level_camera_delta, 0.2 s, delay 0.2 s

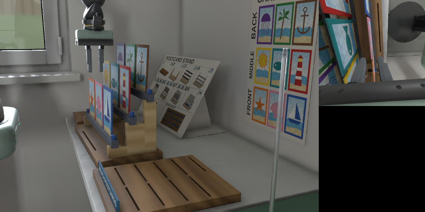R -208 100 1004, -1 100 -1, -92 -2 -40, 24. Base. Camera 348, 0 22 98, 100 0 0

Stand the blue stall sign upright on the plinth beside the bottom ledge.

R538501410500501500500 B500500500
